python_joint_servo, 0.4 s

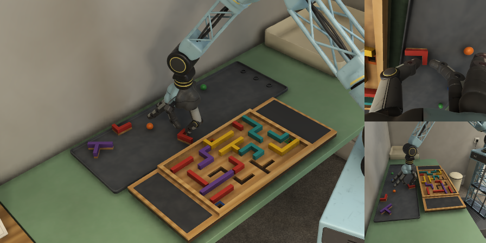R joints 29 51 19 95 -25 33 10, 766 -195 51, 8 -1 -100, 99 -12 8, 20, tips 0 -23 176, 30 119 162, 0 21 178, -30 125 157. Torso joints 548. Base. Camera -21 1083 1231, 42 -67 -61, -88 -48 -7
arm.servo_j([0.507, 0.895, 0.326, 1.661, -0.439, 0.572, 0.174])
arm.gripper.move(0.020)
arm.move_thumb(0.000, -0.023, 0.176)
arm.move_index(0.030, 0.119, 0.162)
arm.move_middle(0.000, 0.021, 0.178)
arm.move_ring(-0.030, 0.125, 0.157)
torso.move(0.548)
base.move(0.000, 0.000, 0.000)

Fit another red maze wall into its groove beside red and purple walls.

arm.servo_j([0.500, 0.914, 0.316, 1.657, -0.443, 0.554, 0.177])
arm.gripper.move(0.008)
arm.move_thumb(0.000, -0.017, 0.176)
arm.move_index(0.030, 0.124, 0.156)
arm.move_middle(0.000, 0.016, 0.178)
arm.move_ring(-0.030, 0.124, 0.157)
